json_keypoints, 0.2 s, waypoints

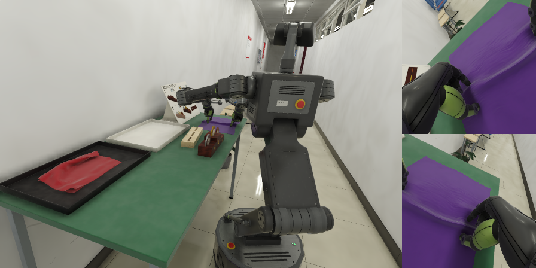R 496 109 796, 12 25 -96, 90 -43 0, 16, tips 15 27 125, 15 72 126, 7 44 74, -10 40 66, -21 39 60. L 566 268 795, 3 4 -100, -90 43 -1, 25, tips 14 -20 125, 14 -76 126, 6 -44 74, -10 -40 66, -21 -40 60. Base. Camera -980 489 1235, 94 -10 -33, -9 -99 6
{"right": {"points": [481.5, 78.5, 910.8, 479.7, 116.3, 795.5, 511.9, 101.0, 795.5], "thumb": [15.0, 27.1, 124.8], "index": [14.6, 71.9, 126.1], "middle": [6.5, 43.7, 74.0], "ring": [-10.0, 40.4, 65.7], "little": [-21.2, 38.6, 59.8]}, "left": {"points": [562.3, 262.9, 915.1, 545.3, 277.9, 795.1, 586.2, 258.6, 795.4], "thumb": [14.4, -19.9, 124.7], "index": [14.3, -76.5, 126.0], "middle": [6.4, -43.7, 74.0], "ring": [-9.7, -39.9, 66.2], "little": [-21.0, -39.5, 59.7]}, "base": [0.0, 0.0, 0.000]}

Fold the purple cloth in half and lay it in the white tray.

{"right": {"points": [479.8, 80.0, 905.4, 483.9, 114.4, 790.1, 502.0, 105.8, 789.9], "thumb": [16.5, 39.7, 121.3], "index": [17.1, 54.6, 122.1], "middle": [6.5, 43.7, 72.0], "ring": [-10.0, 40.4, 63.7], "little": [-20.7, 39.1, 57.8]}, "left": {"points": [559.9, 264.4, 908.6, 545.4, 278.1, 788.9, 578.2, 262.6, 788.6], "thumb": [15.4, -27.2, 124.2], "index": [15.2, -73.2, 125.8], "middle": [6.5, -43.9, 73.3], "ring": [-9.8, -39.9, 66.2], "little": [-20.8, -39.5, 59.8]}}
